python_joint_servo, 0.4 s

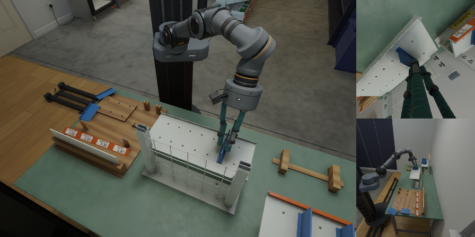R joints -8 -16 52 39 -45 88 -152, 762 172 223, 37 -18 -91, 43 90 0, 26. Torso joints 702. Base. Camera 1125 27 768, -66 -1 -75, 2 100 -3
arm.servo_j([-0.148, -0.285, 0.903, 0.684, -0.786, 1.535, -2.658])
arm.gripper.move(0.026)
torso.move(0.702)
base.move(0.000, 0.000, 0.000)

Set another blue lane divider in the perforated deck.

arm.servo_j([-0.159, -0.278, 0.880, 0.682, -0.798, 1.565, -2.673])
